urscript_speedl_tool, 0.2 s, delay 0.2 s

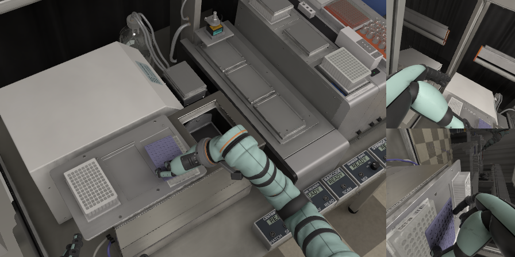R -5 909 509, -31 79 53, -86 0 -50, 42, tips 13 4 98, 12 79 98, 5 38 52. L -87 584 186, 29 42 86, 96 -10 -28, 81, tips 13 10 103, 18 -89 104, 3 -89 105. Camera 1295, 4 83 56, 100 -5 0

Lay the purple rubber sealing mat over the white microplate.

speedl(in_tool([0.001, -0.016, 0.009, 0.03, 0.01, 0.03]), a=5) # right
rq_move(170) # right
set_thumb([0.000, 0.000, 0.000]) # right
set_index([0.000, 0.000, 0.000]) # right
set_middle([0.000, 0.000, 0.000]) # right
speedl(in_tool([0.000, 0.000, 0.000, 0.00, 0.00, 0.00]), a=5) # left
rq_move(0) # left
set_thumb([0.000, 0.000, 0.000]) # left
set_index([0.000, 0.000, 0.000]) # left
set_middle([0.000, 0.000, 0.000]) # left
